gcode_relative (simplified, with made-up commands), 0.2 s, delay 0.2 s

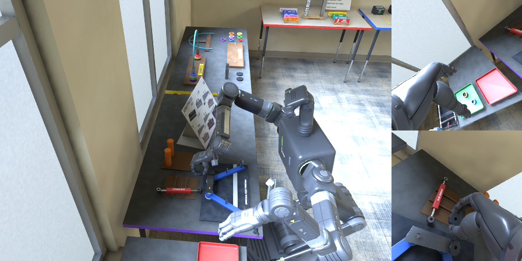R 527 -60 126, 0 0 -100, 96 -30 0, 26, tips 15 23 125, 24 64 126, 6 64 125, -10 43 56, -22 41 51. L 451 460 372, 0 0 -100, -98 21 0, 96, tips 15 12 123, 21 -106 124, 4 -106 125, -13 -107 122, -28 -104 102. Base. Camera 664 1043 1313, -8 -77 -63, -99 10 0

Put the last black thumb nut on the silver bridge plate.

T1 G91 G1 X-14.1 Y22.6 Z-6.6 A0.2 B0.1 C8.3 S11.2
